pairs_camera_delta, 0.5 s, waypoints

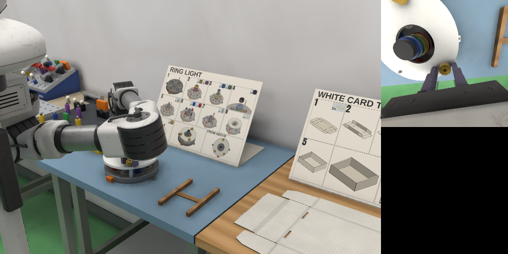R -190 107 1294, 2 92 38, 85 19 -50, 35. Base. Camera 668, -2 -92 -38

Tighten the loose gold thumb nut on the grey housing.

position x=+0 y=+1 z=+0 rotation rx=-1.1 ry=-60.1 rz=-25.0 grip=+1 | base forward=+0 left=+0 turn_left=+0.0
